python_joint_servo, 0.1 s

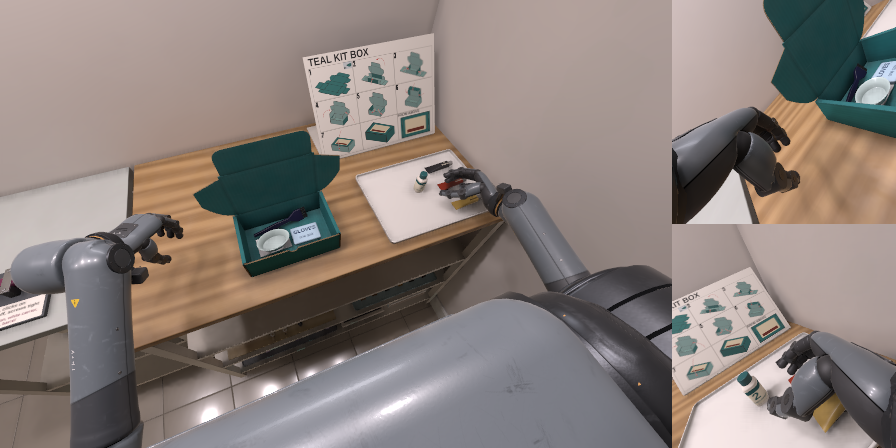R joints -23 36 19 97 86 -28 21, 483 -510 907, 62 61 -49, 70 -72 0, 45, tips 17 16 124, 26 78 125, 6 78 124, -13 40 66. L joints -3 13 -6 123 24 -73 -12, 522 211 962, 14 -5 -99, -89 43 -15, 40, tips 17 -19 123, 26 -75 125, 6 -75 124, -15 -75 121. Torso joints 756. Base. Camera 116 -26 1497, 51 -20 -84, -36 -93 0
right.servo_j([-0.396, 0.627, 0.327, 1.691, 1.496, -0.481, 0.372])
right.gripper.move(0.045)
right.move_thumb(0.017, 0.016, 0.124)
right.move_index(0.026, 0.078, 0.125)
right.move_middle(0.006, 0.078, 0.124)
right.move_ring(-0.013, 0.040, 0.066)
left.servo_j([-0.055, 0.234, -0.107, 2.143, 0.414, -1.272, -0.213])
left.gripper.move(0.040)
left.move_thumb(0.017, -0.019, 0.123)
left.move_index(0.026, -0.075, 0.125)
left.move_middle(0.006, -0.075, 0.124)
left.move_ring(-0.015, -0.075, 0.121)
torso.move(0.756)
base.move(0.000, 0.000, 0.000)

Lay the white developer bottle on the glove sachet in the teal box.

right.servo_j([-0.392, 0.627, 0.316, 1.694, 1.475, -0.473, 0.392])
right.move_index(0.026, 0.077, 0.125)
right.move_middle(0.006, 0.079, 0.124)
